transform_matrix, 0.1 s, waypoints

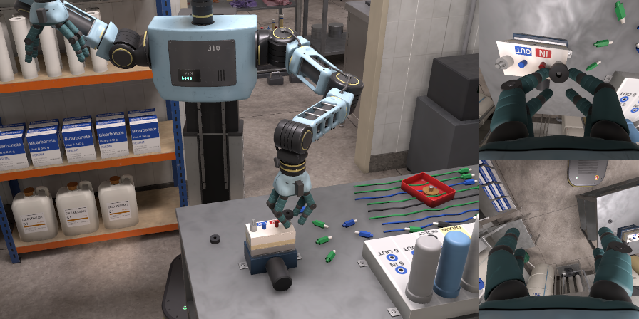R 363 -330 490, 0 0 -100, 0 100 0, 112, tips 19 -66 131, 19 66 131, -19 66 131, -19 -66 131. L 565 243 147, 0 0 -100, -36 93 0, 24, tips 18 20 131, 19 -21 132, -19 -18 131, -19 18 131. Base. Camera 1599 171 908, -86 -4 -50, -3 100 -2
right matrix: -1.000 0.000 -0.002 0.363 0.000 1.000 0.000 -0.330 0.002 0.000 -1.000 0.490; gripper: 0.112; thumb: 0.019 -0.066 0.131; index: 0.019 0.066 0.131; middle: -0.019 0.066 0.131; ring: -0.019 -0.066 0.131
left matrix: -0.934 -0.358 -0.001 0.565 -0.358 0.934 0.004 0.243 0.000 0.005 -1.000 0.147; gripper: 0.024; thumb: 0.018 0.020 0.131; index: 0.019 -0.021 0.132; middle: -0.019 -0.018 0.131; ring: -0.019 0.018 0.131
base: 0.000 0.000 0.000

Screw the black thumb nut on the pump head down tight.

right matrix: -1.000 0.000 -0.001 0.363 0.000 1.000 0.000 -0.330 0.001 0.000 -1.000 0.490
left matrix: -0.886 -0.465 -0.003 0.565 -0.465 0.886 0.004 0.245 0.001 0.005 -1.000 0.147; gripper: 0.010; thumb: 0.019 0.020 0.131; index: 0.019 -0.021 0.131; middle: -0.019 -0.021 0.131; ring: -0.019 0.021 0.131
